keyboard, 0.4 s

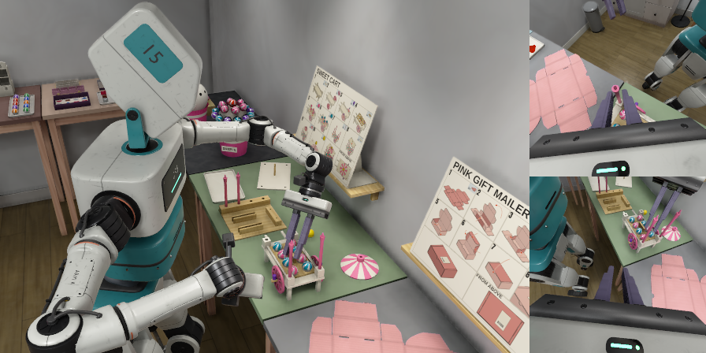R -49 842 858, 9 76 64, 99 0 -14, 20. L 84 882 1046, -29 79 -55, -88 0 47, 22. Base. Camera 1054, 0 52 85, 100 -1 0

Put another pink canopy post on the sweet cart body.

L> d5 r28 w36 e3 z4
